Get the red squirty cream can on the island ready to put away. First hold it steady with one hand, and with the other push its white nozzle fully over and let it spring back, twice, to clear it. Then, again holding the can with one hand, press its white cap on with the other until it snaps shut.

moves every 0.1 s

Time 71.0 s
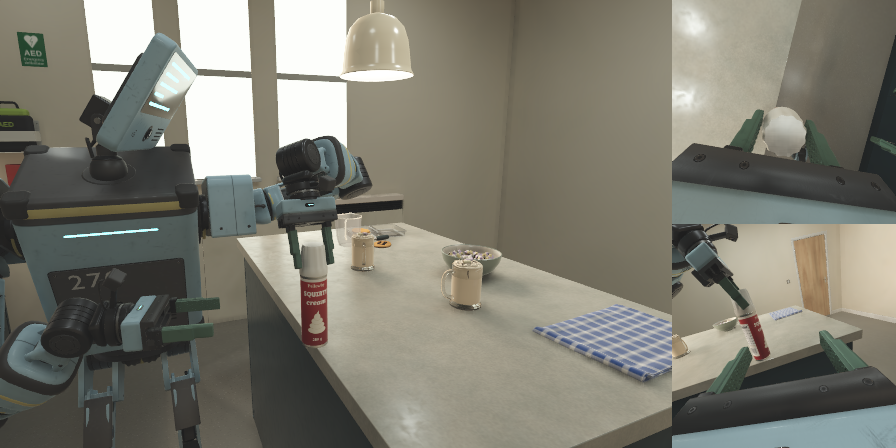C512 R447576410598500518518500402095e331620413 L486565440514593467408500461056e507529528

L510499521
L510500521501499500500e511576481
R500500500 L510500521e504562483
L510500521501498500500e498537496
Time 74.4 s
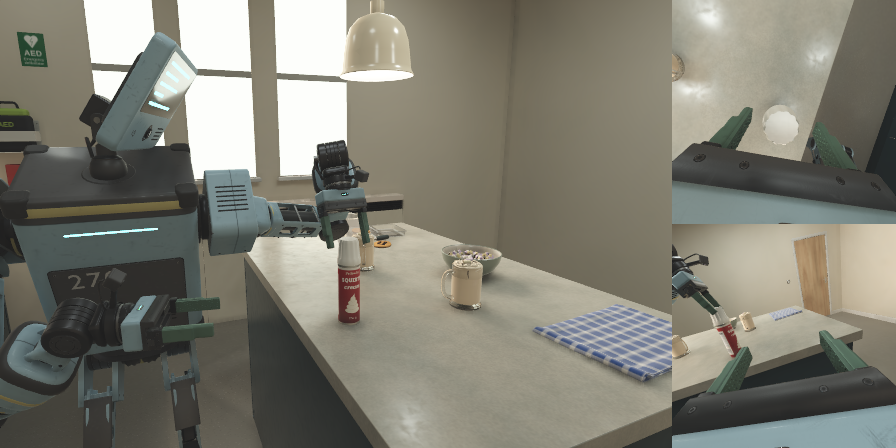C512 R447575409598500518518500402095e331620413 L503563480516593468411500454085e493563555

Re500500499 L486461503e511471493
Re500500499 L483466503e508474494
L483473503e504477497
L487481503e500480500
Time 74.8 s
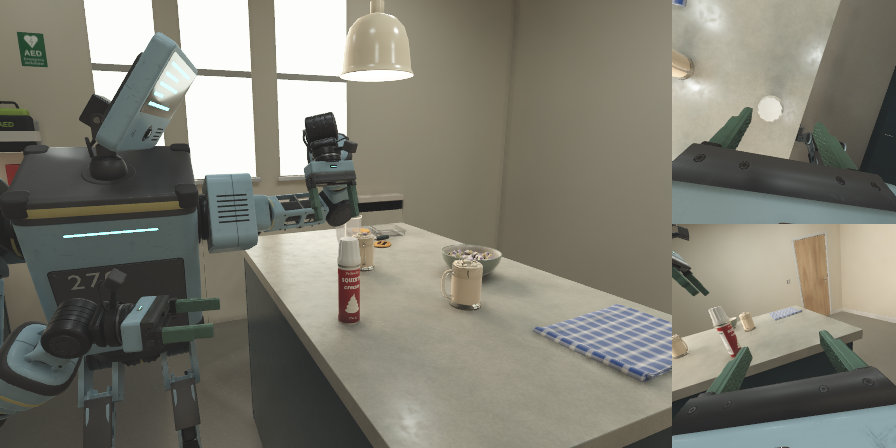C512 R447576409598500518518500402095e331620413 L498549481517593469411500454085e496551552

L493490502e499489501
hold
hold
hold
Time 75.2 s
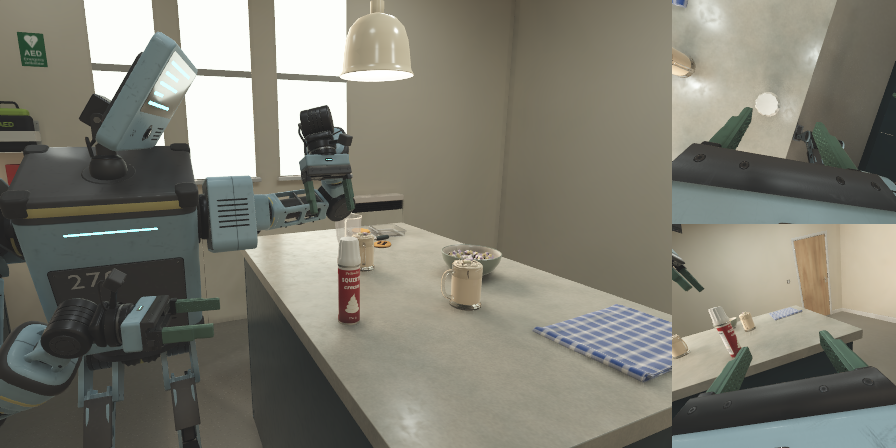C512 R447576409598500518518500402095e331620413 L495545482516594469411500454085e496548553

hold
hold
hold
hold
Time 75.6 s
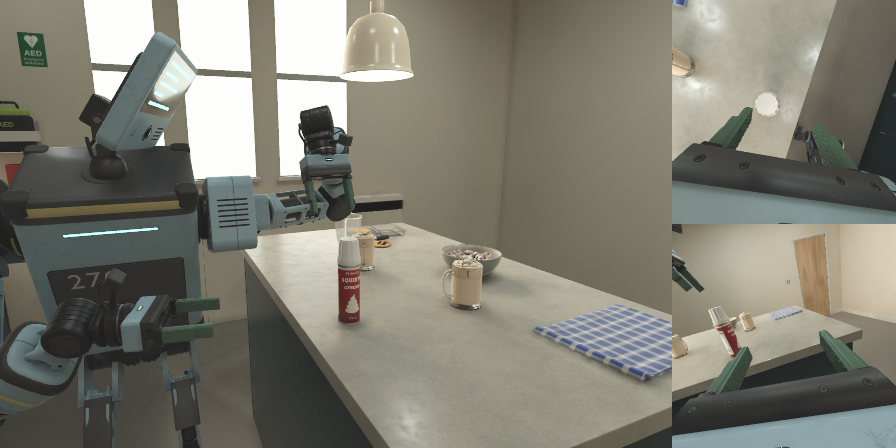C512 R447576409598500518518500402095e331620413 L495545482516594469411500454085e496548553

hold
hold
hold
hold
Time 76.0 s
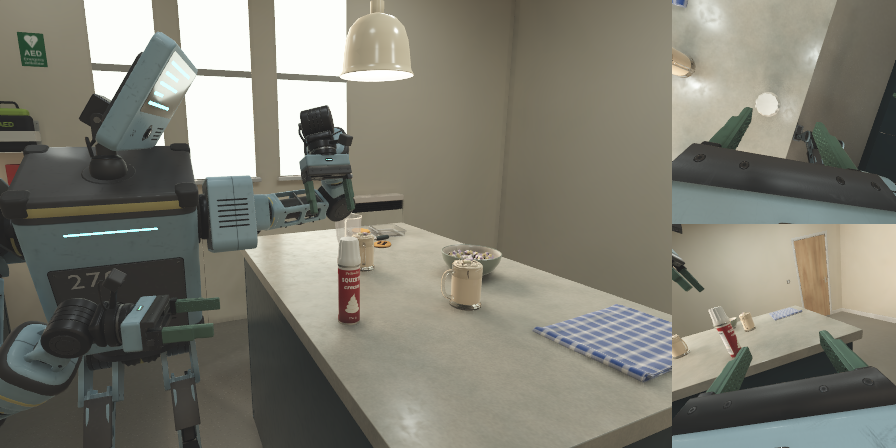C512 R447576409598500518518500402095e331620413 L495545482516594469411500454085e496548553

done
